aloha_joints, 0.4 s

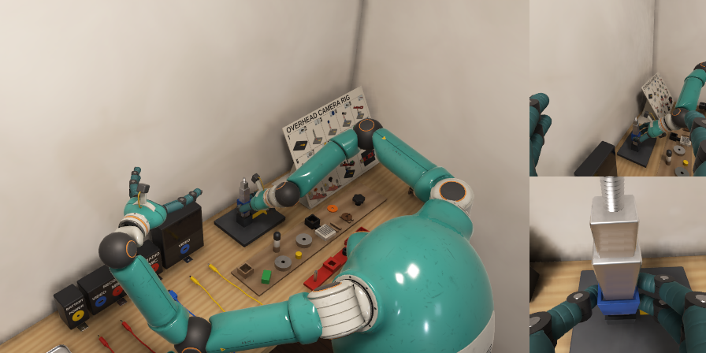R joints 102 37 -97 100 -140 71 13, 596 -30 104, 76 -1 -65, 0 -100 1, 29, tips 0 -23 145, 12 23 146, -12 23 146. L joints 56 50 39 93 103 -97 62, 466 343 472, 50 -87 -7, -87 -49 -11, 126, tips 0 75 145, 12 -74 147, -12 -74 147. Torso joints 475. Base. Camera -394 899 1297, 55 -56 -62, -70 -71 2
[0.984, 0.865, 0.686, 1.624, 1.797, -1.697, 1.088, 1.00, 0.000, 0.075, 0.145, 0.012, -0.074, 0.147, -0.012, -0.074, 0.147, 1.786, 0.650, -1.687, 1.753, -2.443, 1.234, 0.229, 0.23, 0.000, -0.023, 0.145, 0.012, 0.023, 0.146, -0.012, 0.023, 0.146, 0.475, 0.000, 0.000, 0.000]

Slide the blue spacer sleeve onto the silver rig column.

[0.985, 0.865, 0.686, 1.623, 1.797, -1.698, 1.087, 1.00, 0.000, 0.075, 0.145, 0.012, -0.074, 0.147, -0.012, -0.074, 0.147, 1.743, 0.625, -1.703, 1.729, -2.494, 1.222, 0.253, 0.11, 0.000, -0.007, 0.140, 0.012, 0.010, 0.142, -0.012, 0.010, 0.143, 0.475, 0.000, 0.000, 0.000]
